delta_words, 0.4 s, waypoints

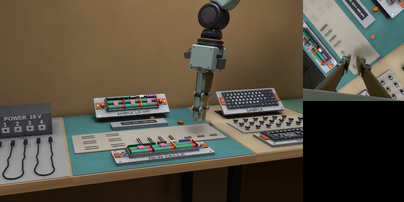R 170 346 1210, -12 99 -7, 52 12 85, 25. Base. Camera 421, 0 24 97, 100 0 0

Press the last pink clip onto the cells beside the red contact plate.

R right 68 down 11 away 105 tipnear 2 ccw 23 tipleft 3 B500500500
